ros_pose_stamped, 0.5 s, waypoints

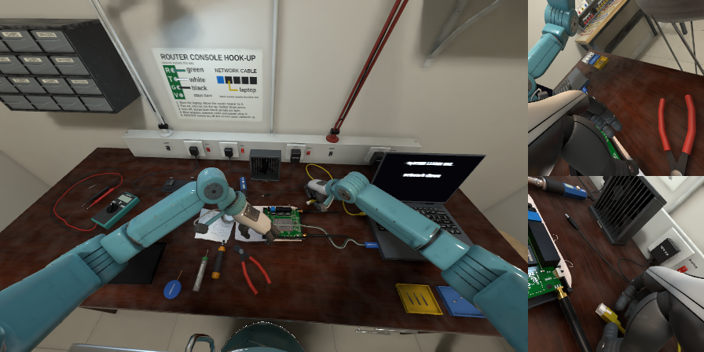R 576 -161 752, 0 -1 -100, 89 45 0, 11, tips 17 28 107, 18 66 108, 6 43 74. L 384 37 823, 0 0 -100, 16 99 0, 46, tips 15 -17 124, 21 -77 126, 4 -78 125. Base. Head 3 47. Camera 163 5 1324, 68 4 -73, 6 -100 0
right_pose: {position: {x: 0.5758, y: -0.1609, z: 0.7520}, orientation: {x: 0.526, y: 0.850, z: -0.003, w: 0.001}}
right_gripper: {position: 0.0115}
right_thumb: {thumb_x: 0.0174, thumb_y: 0.0281, thumb_z: 0.1068}
right_index: {index_x: 0.0176, index_y: 0.0658, index_z: 0.1082}
right_middle: {middle_x: 0.0063, middle_y: 0.0434, middle_z: 0.0739}
left_pose: {position: {x: 0.3842, y: 0.0374, z: 0.8228}, orientation: {x: -0.082, y: -0.997, z: 0.000, w: 0.000}}
left_gripper: {position: 0.0456}
left_thumb: {thumb_x: 0.0151, thumb_y: -0.0166, thumb_z: 0.1241}
left_index: {index_x: 0.0211, index_y: -0.0769, index_z: 0.1255}
left_middle: {middle_x: 0.0040, middle_y: -0.0775, middle_z: 0.1251}
base: {forward: 0.0000, left: 0.0000, turn_left: 0.000}
head: {pan: 0.060, tilt: 0.815}

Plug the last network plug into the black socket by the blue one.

right_pose: {position: {x: 0.5758, y: -0.1605, z: 0.7451}, orientation: {x: 0.524, y: 0.852, z: -0.001, w: 0.000}}
right_gripper: {position: 0.0116}
right_thumb: {thumb_x: 0.0174, thumb_y: 0.0282, thumb_z: 0.1068}
right_index: {index_x: 0.0177, index_y: 0.0649, index_z: 0.1080}
left_pose: {position: {x: 0.3841, y: 0.0375, z: 0.8231}, orientation: {x: -0.082, y: -0.997, z: 0.000, w: 0.000}}
left_gripper: {position: 0.0459}
left_thumb: {thumb_x: 0.0152, thumb_y: -0.0163, thumb_z: 0.1241}
left_index: {index_x: 0.0211, index_y: -0.0771, index_z: 0.1255}
left_middle: {middle_x: 0.0041, middle_y: -0.0777, middle_z: 0.1252}
base: {forward: -0.0001, left: -0.0002, turn_left: 0.000}
head: {pan: 0.058, tilt: 0.815}
